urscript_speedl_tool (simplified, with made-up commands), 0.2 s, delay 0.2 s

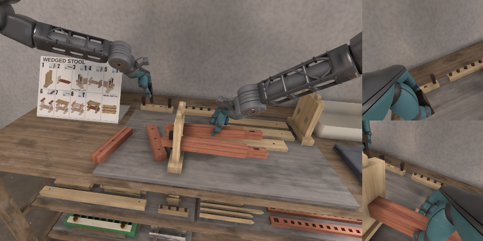R 140 423 638, -33 94 2, 6 0 100, 25, tips 15 27 124, 23 67 125, 6 67 125, -10 43 56. L -118 355 797, 27 96 0, -11 3 -99, 1, tips 16 -34 124, 16 -56 126, 6 -45 63, -10 -43 55. Base. Camera 544, 2 52 85, 100 -4 0

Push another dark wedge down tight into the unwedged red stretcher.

right: speedl(in_tool([0.000, 0.000, 0.000, 0.00, 0.00, 0.00]), a=5)
right: rq_move(228)
right: set_thumb([0.000, 0.000, 0.000])
right: set_index([0.000, 0.000, 0.000])
right: set_middle([0.000, 0.000, 0.000])
right: set_ring([0.000, 0.000, 0.000])
left: speedl(in_tool([0.139, 0.172, 0.026, 0.02, 0.12, -0.01]), a=5)
left: rq_move(255)
left: set_thumb([0.000, 0.000, 0.000])
left: set_index([0.000, 0.000, 0.000])
left: set_middle([0.000, 0.000, 0.000])
left: set_ring([0.000, 0.000, 0.000])
set_base([0.000, 0.000, 0.00])
